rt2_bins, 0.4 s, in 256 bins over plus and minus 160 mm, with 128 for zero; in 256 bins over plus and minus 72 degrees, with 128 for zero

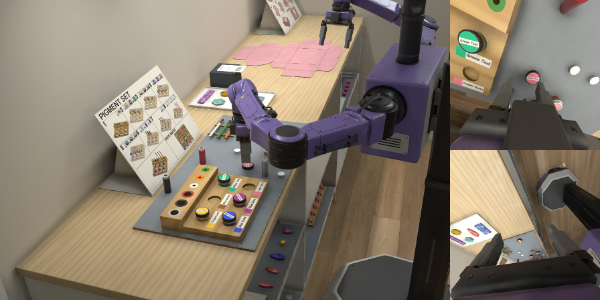R 401 -394 236, 2 39 -92, -100 6 0, 94. L 462 261 70, -1 0 -100, 41 -91 -1, 49. Base. Camera -206 1497 885, 45 -75 -49, -87 -49 -6

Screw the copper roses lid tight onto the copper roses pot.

0 128 128 128 128 128 128 0 130 122 122 128 128 144 123 128 128 128
